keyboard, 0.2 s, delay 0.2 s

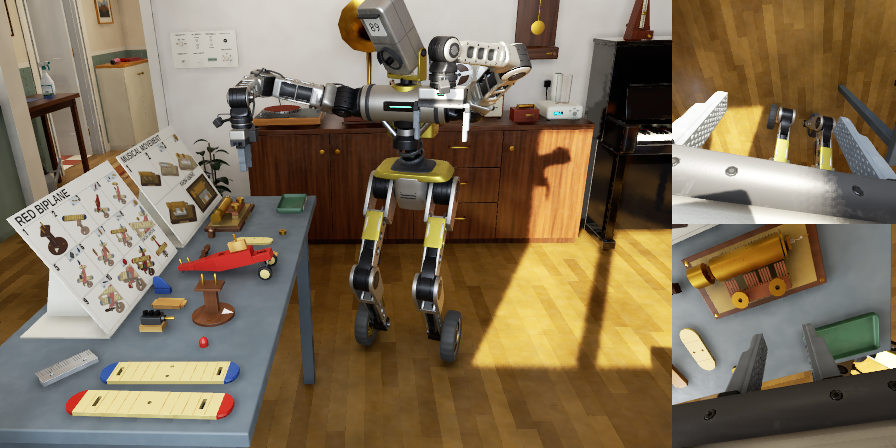R -295 445 1638, 1 100 0, 15 0 99, 38. L 257 308 1363, 0 100 0, -93 0 37, 110. Base. Camera 612, -1 37 93, 100 3 0

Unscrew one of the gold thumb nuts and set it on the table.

R> a10 f21 w1 e23
